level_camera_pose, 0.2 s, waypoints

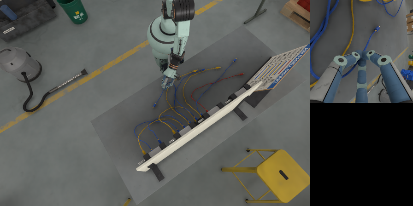R -28 1187 579, -39 64 -66, -91 -39 16, 0, tips 0 -5 149, 4 5 147, -7 6 149. Base. Camera 2083, -8 93 36, 100 8 0
R493797395461564434409461516000t500500500i500500500m500500500 B500500500

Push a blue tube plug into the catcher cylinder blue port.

Rt500496497i503499498m500498496
